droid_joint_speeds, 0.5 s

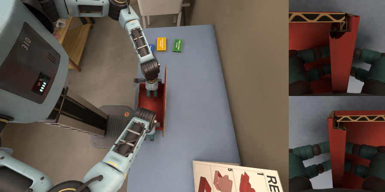R joints 87 25 -124 94 84 -55 -17, 434 -105 5, 0 0 -100, 2 100 0, 4, tips 19 -11 105, 19 10 105, -19 9 104, -19 -10 105. L joints 69 32 -102 91 70 -68 -26, 442 112 -8, 1 -1 -100, 3 100 -1, 4, tips 19 11 107, 19 -9 105, -19 -9 106, -19 11 107. Torso joints 793. Base. Camera 494 -213 682, -13 38 -91, 99 6 -12

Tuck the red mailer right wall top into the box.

[-0.07, -0.02, -0.01, -0.07, -0.03, 0.04, -0.01, 0.96, 0.000, -0.009, 0.008, 0.000, 0.016, 0.012, 0.000, 0.016, 0.014, 0.000, -0.017, 0.017, 0.00, 0.00, 0.00, -0.01, 0.00, 0.00, 0.00, 1.00, 0.000, 0.000, 0.000, 0.000, 0.000, 0.000, 0.000, 0.000, 0.000, 0.000, 0.000, 0.000, 0.000, 0.000, 0.000, 0.000]
